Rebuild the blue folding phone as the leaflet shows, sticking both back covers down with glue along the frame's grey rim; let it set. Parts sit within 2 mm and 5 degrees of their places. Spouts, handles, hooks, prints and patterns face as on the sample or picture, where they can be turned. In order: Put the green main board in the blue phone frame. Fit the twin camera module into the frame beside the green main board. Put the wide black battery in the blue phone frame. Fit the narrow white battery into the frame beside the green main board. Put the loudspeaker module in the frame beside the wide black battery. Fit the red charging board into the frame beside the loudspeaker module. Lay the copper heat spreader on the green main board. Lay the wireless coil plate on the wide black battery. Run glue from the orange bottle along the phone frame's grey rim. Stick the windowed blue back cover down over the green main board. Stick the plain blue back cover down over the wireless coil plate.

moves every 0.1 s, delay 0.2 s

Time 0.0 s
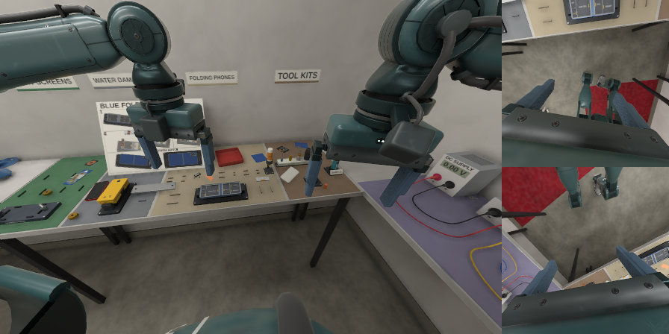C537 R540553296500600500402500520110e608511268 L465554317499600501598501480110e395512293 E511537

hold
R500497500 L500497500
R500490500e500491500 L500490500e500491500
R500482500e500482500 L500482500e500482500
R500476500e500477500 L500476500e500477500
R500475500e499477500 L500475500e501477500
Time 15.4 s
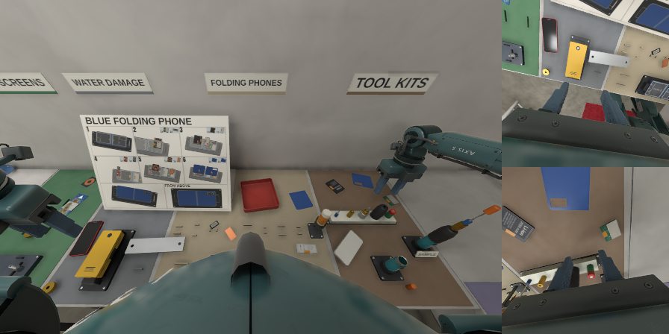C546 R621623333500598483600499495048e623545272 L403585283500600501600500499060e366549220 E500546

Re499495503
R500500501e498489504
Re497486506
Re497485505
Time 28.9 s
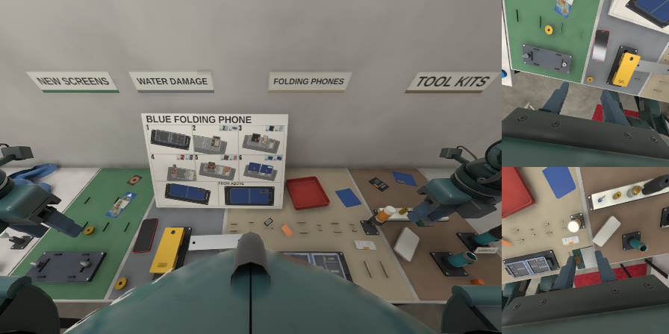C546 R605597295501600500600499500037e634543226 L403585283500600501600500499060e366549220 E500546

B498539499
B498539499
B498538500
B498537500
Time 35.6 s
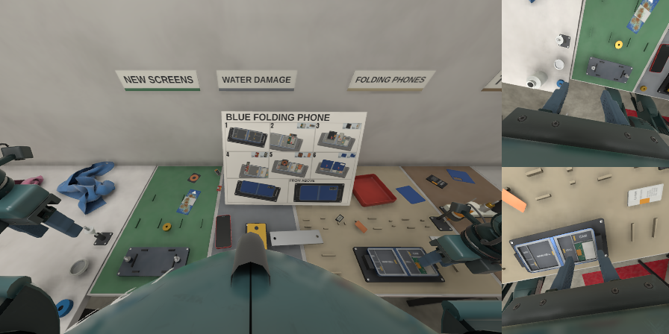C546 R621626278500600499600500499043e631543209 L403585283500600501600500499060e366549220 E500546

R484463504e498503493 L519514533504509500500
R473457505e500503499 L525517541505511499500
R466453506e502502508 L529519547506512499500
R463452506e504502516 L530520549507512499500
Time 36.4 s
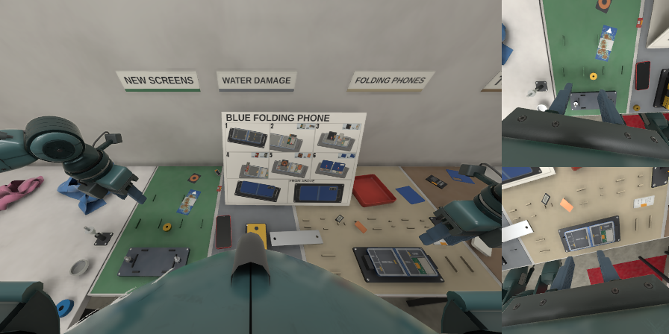C546 R602594282500600500600500499043e632544212 L423599314504599513596500471048e367533251 E500546

R491489501 L531520550507513497500
R497496501500500501500 L531520550507513496500e526501542
L531520550507513496500
L531519550506514497500
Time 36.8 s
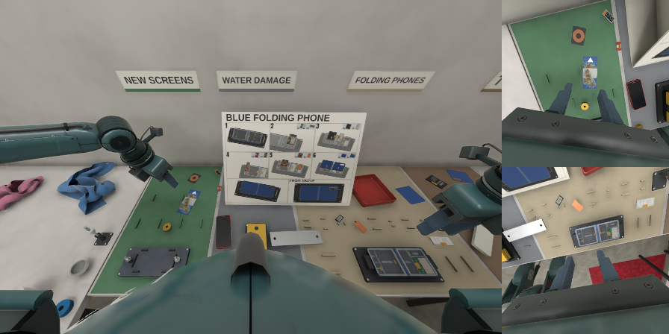C546 R595586283500600500600500499043e633543219 L436607335511597520588500452048e376531273 E500546

L532520549505514496500
L531521548505513496500
L528522544505512496500
L524522538505510496500
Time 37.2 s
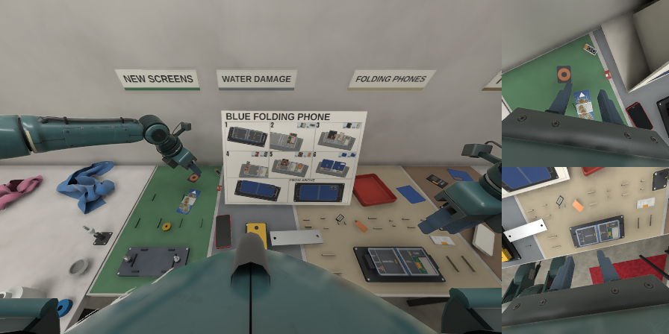C546 R595585283500600500600500499043e633543219 L450616356520595523576499435048e389534289 E500546

L517521526e524518515
L510518515502502499500e517510509
L504510507e509506505
hold
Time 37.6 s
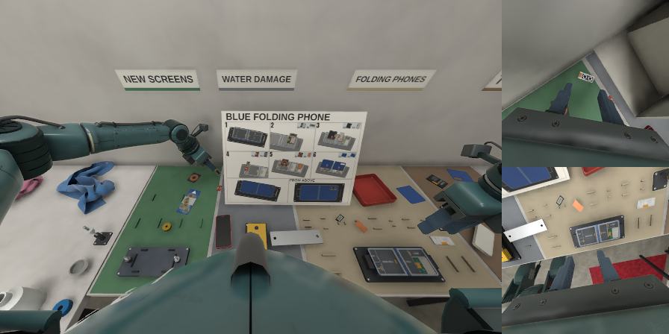C546 R595585283500600500600500499043e633543219 L460625369527593525568500427048e402544299 E500546

hold
hold
L500500500
hold
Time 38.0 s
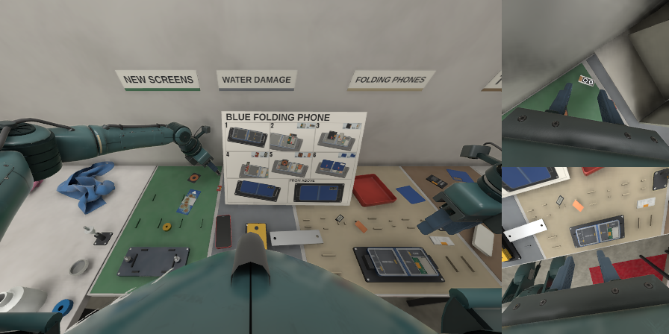C546 R595585283500600500600500499043e633543219 L461627371528593526568500427048e404546300 E500546

L501503500500502500496
L504508502500504500500
L507513504500507500500
L508517505500508500500
L507518505500507500500
L506516505500504500500
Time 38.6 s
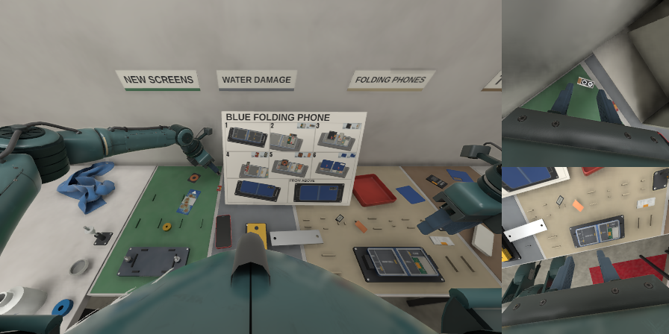C546 R595585283500600500600500499043e633543219 L462630371529593524564500423044e407549301 E500546

L504511503500502500500
hold
hold
hold
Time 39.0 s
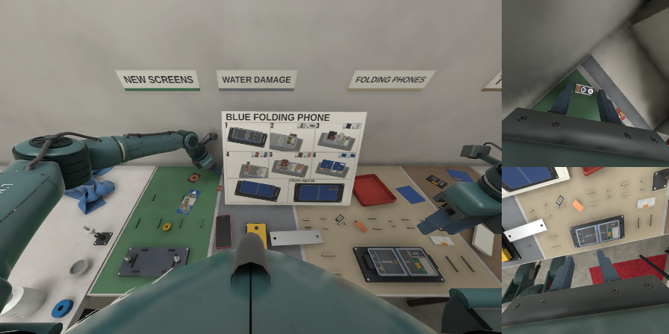C546 R595585283500600500600500499043e633543219 L465637373531593521558500418044e412555302 E500546

L501500501
L503500502
L504501502
L502503501
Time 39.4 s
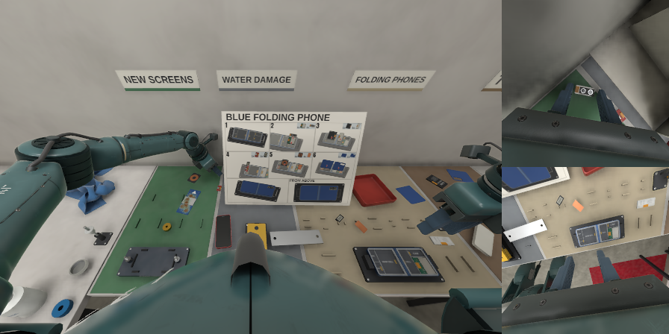C546 R595585283500600500600500499043e633543219 L465637373531593522558500418044e412555302 E500546

L500504500
L500504500
L500504500
L500504500
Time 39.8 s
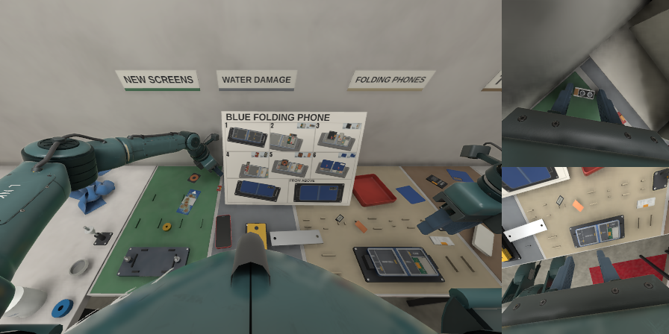C546 R595585283500600500600500499043e633543219 L466638374531593522558500418044e413556303 E500546

L500503500
L500500500
hold
hold
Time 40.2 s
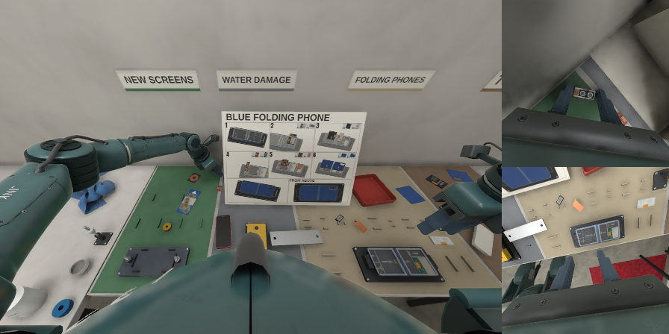C546 R595585283500600500600500499043e633543220 L466639374531593522558500418044e414556303 E500546

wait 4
L500500500500500500486
hold
hold
hold
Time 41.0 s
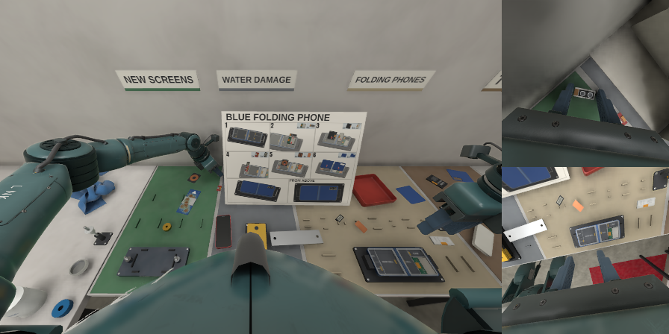C546 R595585283500600500600500499043e633543219 L466639374531593522558500418038e414556303 E500546

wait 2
L496489497500500500490
L493477491
L491468479
L493466466
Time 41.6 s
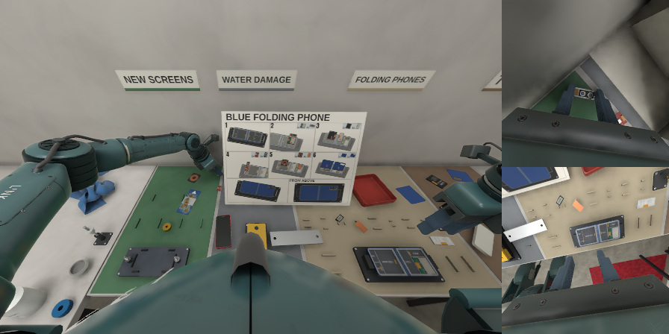C546 R595585283500600500600500499043e633543219 L465637373531593522558500418037e412555302 E500546

L498471454e464472480
Re500500500 L503479445e468476479
L505484442e471480479
L505485441e474487478
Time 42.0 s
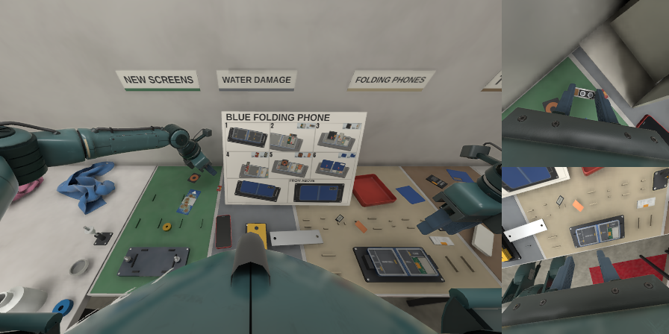C546 R595586283500600500600500499043e633543219 L463624360531593522558500419037e398545296 E500546

L505483441e476489477
L505484441499498500500e480490479
L504485442497491503500
L504486445494482506500
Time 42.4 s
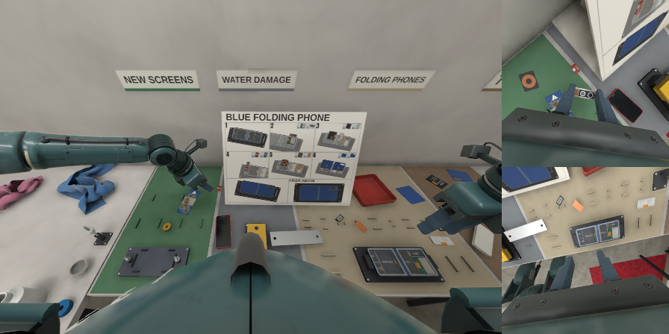C546 R595585283500600500600500499043e633543219 L464617335531593522558500419037e387538287 E500546

L503488453492474508500
L501491463490470508500
L501493471488468507500e517493518
L501495475487468506500e517495517
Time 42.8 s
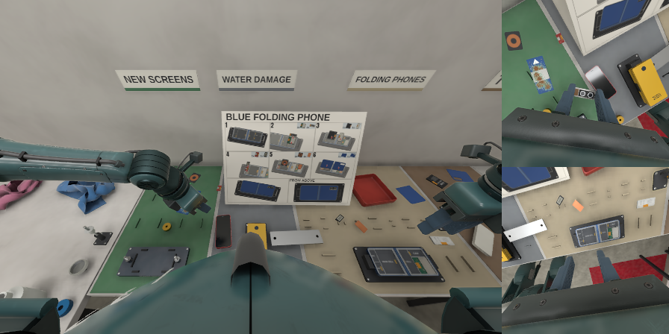C546 R595585283500600500600500499043e633543220 L465610312519596522576500435037e384535284 E500546

L502496479488470504500e514497513
L503496482489473503500e511498510
L502497486491479502500
L502498490494486500500
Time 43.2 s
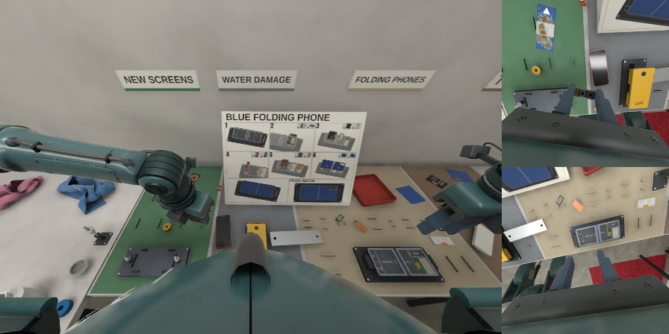C546 R595585283500600500600500499043e633543219 L466608301503599510597500476037e391533291 E500546

L501499495497493500500
hold
hold
hold
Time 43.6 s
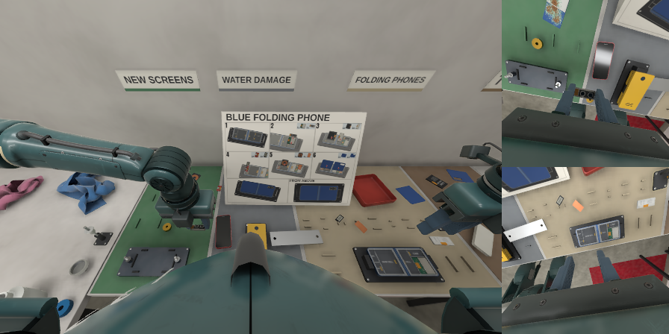C546 R595586283500600500600500499043e633543219 L466607296500600501600500498037e393533292 E500546

B500499500
B500496500
B499494500
B499491500
B499489500
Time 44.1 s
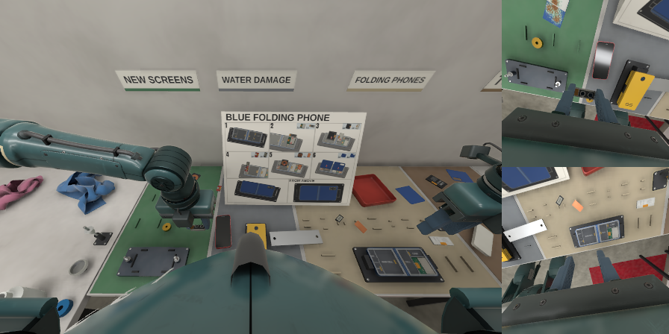C546 R595585283500600500600500499043e634543219 L466607296500600501600500498037e393533292 E500546

B499486500
L501500500 B498484500
B498481500
B498479500
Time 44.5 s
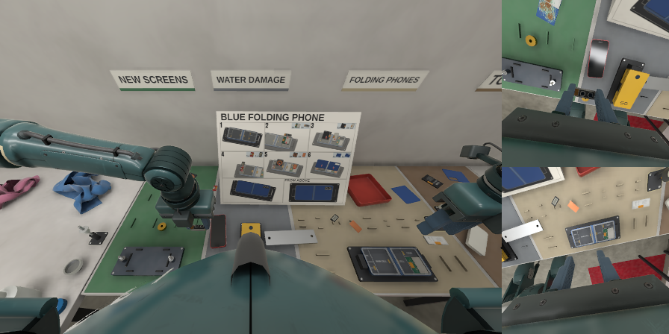C546 R595586283500600500600500499043e633543219 L466607296500600501600500498037e393533292 E500546

B498477500
B497475500
B497473499
B497471499
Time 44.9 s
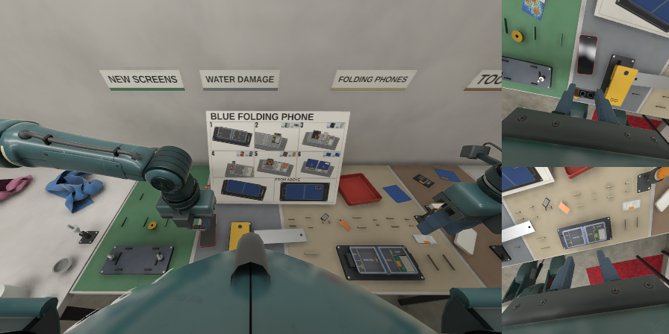C546 R595586283500600500600500499043e633543219 L466607296500600501600500498037e393533292 E500546

B497469500
B497467500
B497466500
B496465500
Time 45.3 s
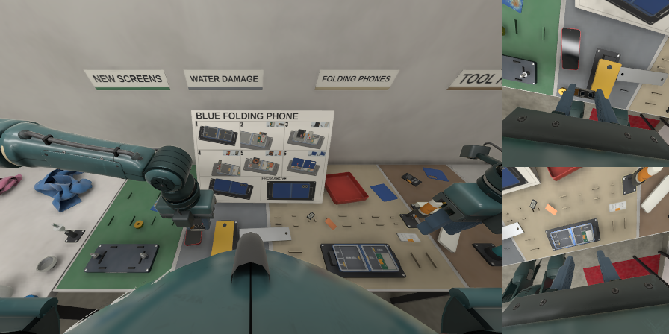C546 R595586283500600500600500499043e633543219 L466607296500600501600500498037e393533292 E500546

B496464500
B496462499
B496461499
B496461500
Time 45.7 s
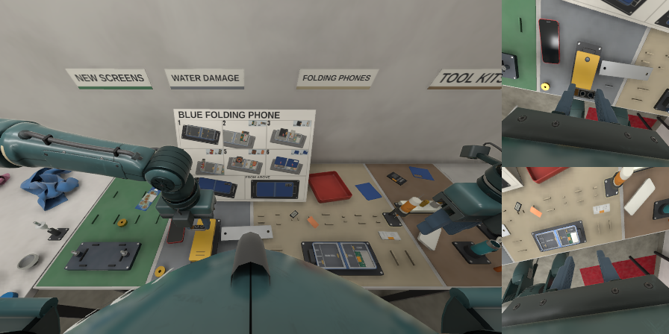C546 R595586283500600500600500499043e633543219 L466607296500600501600500498037e393533293 E500546

B496461500
B496460500
B496459500
B496459500
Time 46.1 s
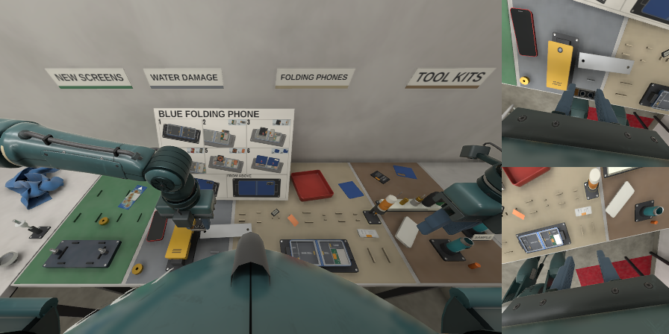C546 R595586283500600500600500499043e633543219 L466607296500600501600500498037e393533293 E500546

B496460499
B496460499
B496460500
B496461500
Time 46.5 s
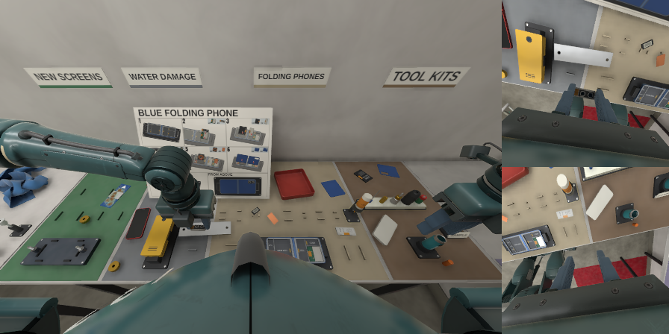C546 R595586283500600500600500499043e633543219 L466607296500600501600500498037e393533292 E500546

B496462500
B496463500
B496464500
B497465499
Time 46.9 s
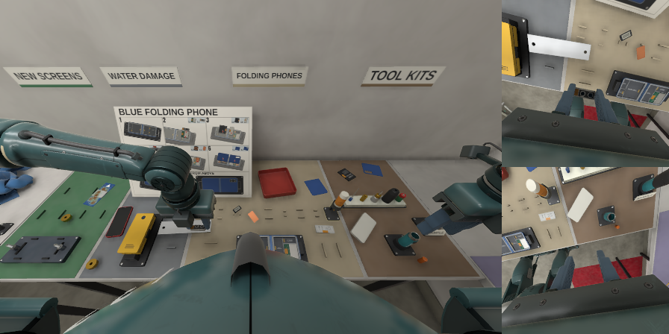C546 R595586283500600500600500499043e633543219 L466607296500600501600500498037e393533293 E500546

B497466499
B497467500
B497469500
B497471500
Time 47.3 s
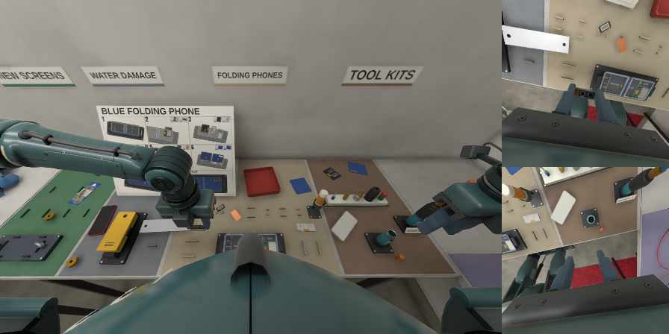C546 R595586283500600500600500499043e633543219 L466607296500600501600500498037e393533292 E500546

B497473500
B497475500
B498478500
B498480500
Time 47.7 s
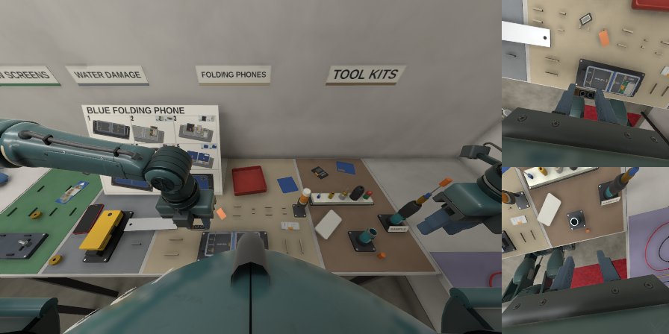C546 R595586283500600500600500499043e633543219 L466607296500600501600500498037e393533292 E500546

B498482500
B498484500
B499486500
B499488500
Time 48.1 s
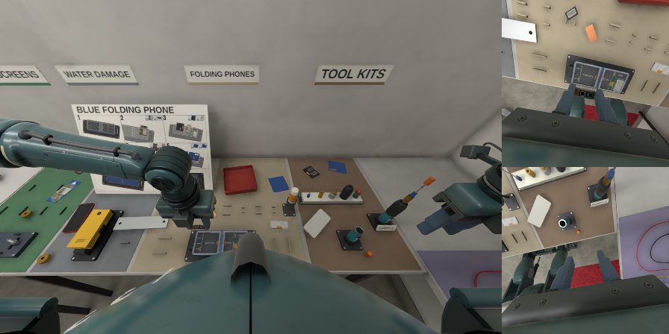C546 R595586283500600500600500499043e633543219 L466607296500600501600500498037e393533292 E500546

B499491500
B499494500
hold
hold
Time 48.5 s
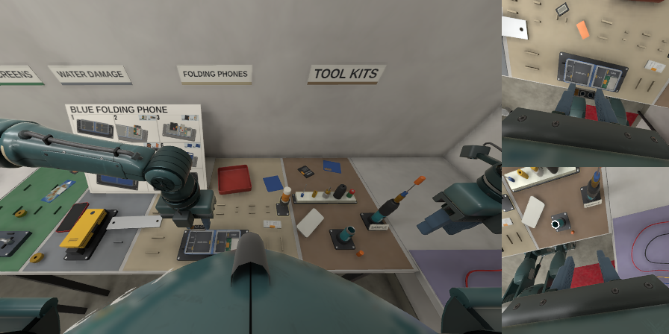C546 R595586283500600500600500499043e633543219 L466607296500600501600500498037e393533292 E500546

hold
L507507502505500500500
L516516504510500500500
L526524506515499501500
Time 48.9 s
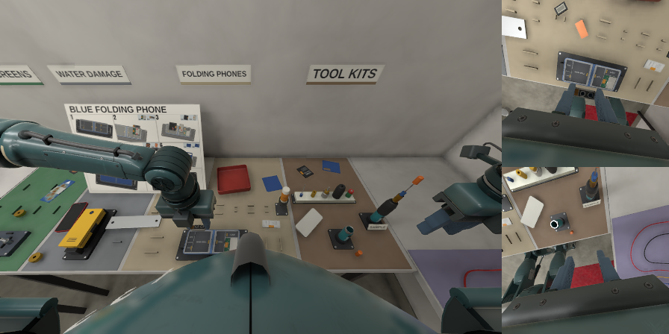C546 R595586283500600500600500499043e633543219 L466607296500600501600500498037e393533292 E500546

L533529507519499500500
L534531508520500499500
L529530508517500499500
L518525507510500500500
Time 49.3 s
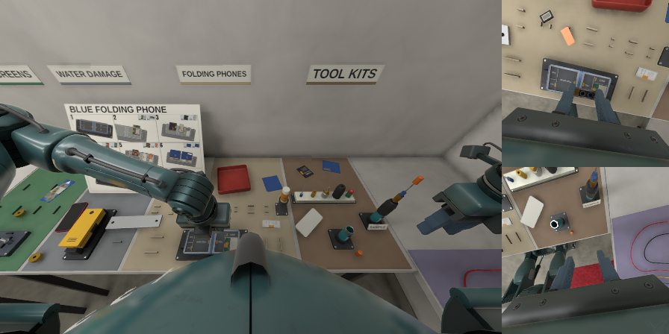C546 R595586283500600500600500499043e633543219 L477617298499598521600501499037e406539301 E500546

L507519506504500500500e513512503
L501511504
hold
hold
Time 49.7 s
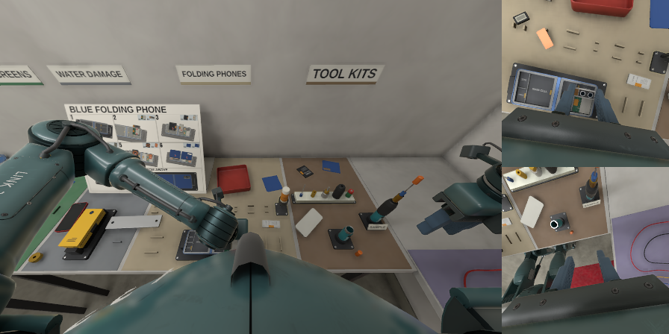C546 R595586283500600500600500499043e633543219 L485627301500593537600500499037e419549306 E500546

hold
L500501500
L501503501
L502505502
L502505502
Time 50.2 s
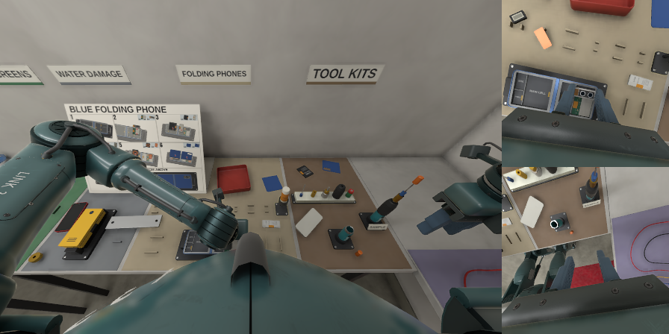C546 R595585283500600500600500499043e633543219 L485628302500593537600500499037e419549306 E500546

L501505501
L501504500
L500504500
L500503500
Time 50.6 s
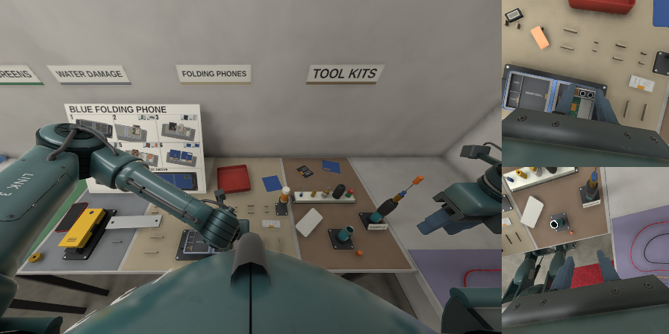C546 R595585283500600500600500499043e633543219 L486631302500593537600500499037e420551306 E500546

L500503500
L500500500
hold
hold
hold
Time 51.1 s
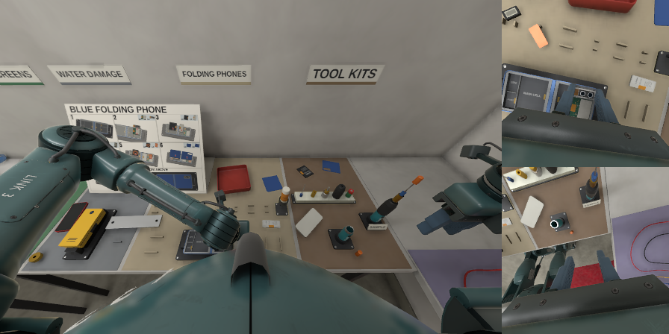C546 R595585283500600500600500499043e633543219 L486631302501593537600500499037e420551306 E500546

hold
hold
L500500501500500500510
L500500501501500500506
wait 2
L501499500
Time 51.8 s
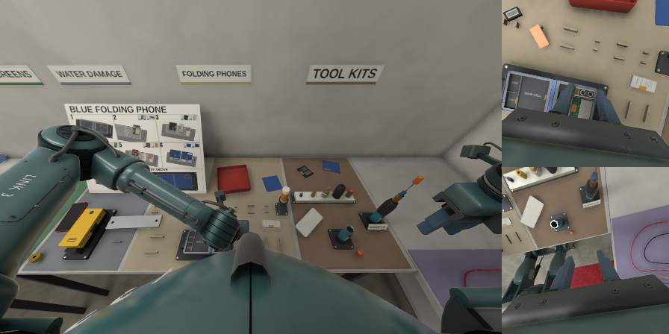C546 R595585283500600500600500499043e633543219 L485631302500593537600500499045e420551306 E500546

L501496500
L500490500
L500485500
L500486500
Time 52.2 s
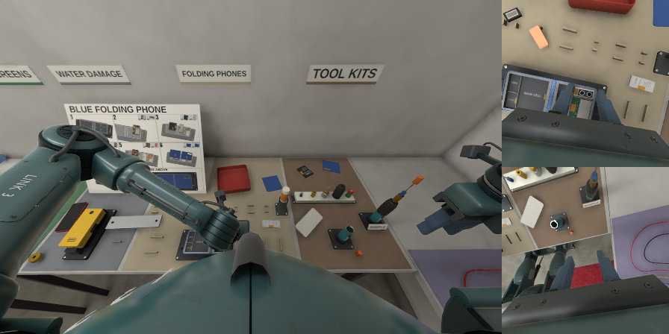C546 R595585283500600500600500499043e633543219 L486631302500593538600500499043e420551306 E500546

L500492500
hold
hold
hold
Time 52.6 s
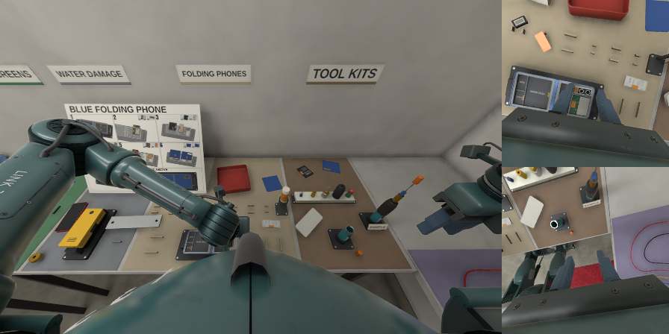C546 R595585283500600500600500499043e633543219 L486625302500593538600500499043e419548306 E500546

R496505511500498500515 L495489506499500500500
R491510524500496500500 L487478512498500500500
R486515537500493500500 L470474512496500500500e462471486
R482519546500492500500 L453476508493500500500e446469473
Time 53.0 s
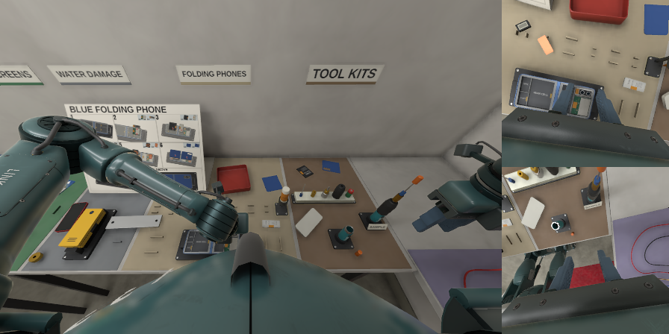C546 R594587286500600500600500501050e633542222 L485622304500593537600500499043e417547306 E500546

R480521552500491500500 L444476504492500500500
R479522554501491500500 L441476501492500500500
R480523555501490500500 L441475496492500500500
R480523555501490500500 L441475492492500500500
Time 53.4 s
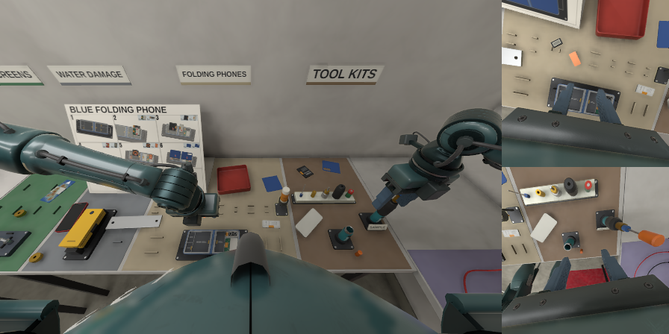C546 R587595306500600499599500513058e634537244 L464612307500596528600500499043e396535295 E500546

R480523555501491500500 L441475488492500500500
R480523555501491500500 L440475485492500500500
R479522556501490500500 L441475482492499501500
R479522556501490500500e463504547 L441476478492499501500
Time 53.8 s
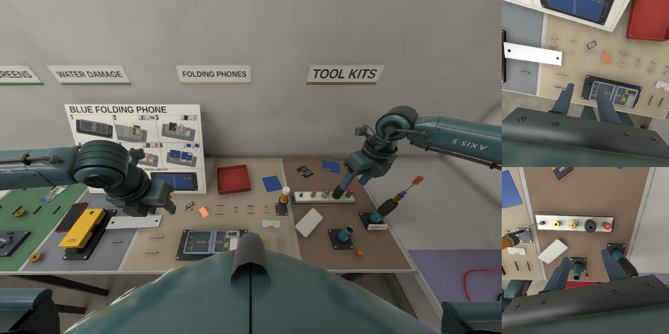C546 R579605330500600499596500527058e625537269 L439601304501599516600499499043e373532267 E500546

R480522556501491500500 L443477473492499501500
R480522555501491500500 L447479468492500501500
R481524550501491500500 L458483465493500501500e502527449
R484524543501492500500 L471488466495500501500e506526461
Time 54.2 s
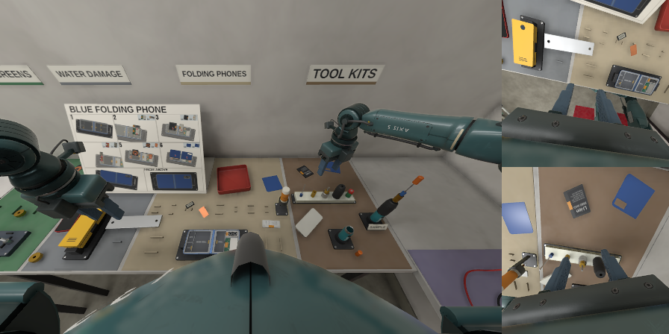C546 R570615353500600499592500540058e609540289 L415590294501600506600499500043e365539237 E500546

R490524527501495500500 L485494478
R497522513 L494499491
R501513505
L499500500
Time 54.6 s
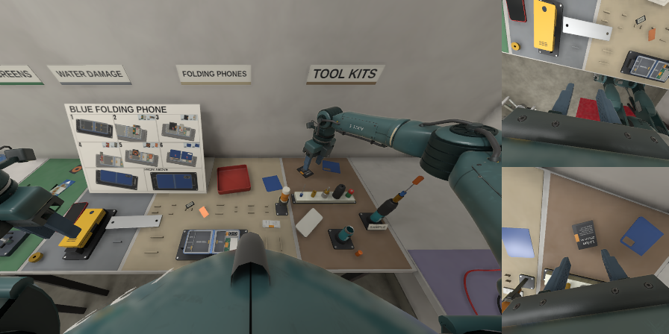C546 R564625368500600499587500549058e591548301 L404586283501600501600499500043e367549219 E500546

R500500500
hold
R501502500
R501512501
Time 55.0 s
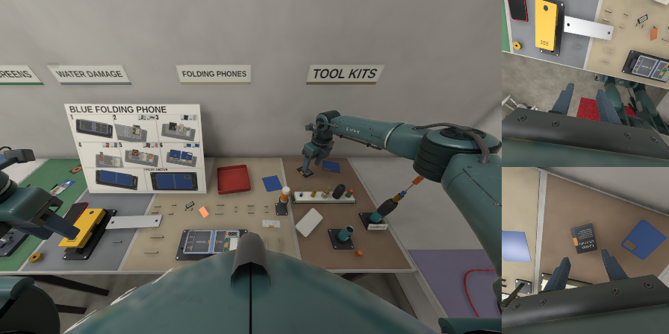C546 R564628369500600500587500549058e589550302 L404586283500600500600500500043e366549219 E500546

R501522502
R501524501
R501519501
R500511501501500500500
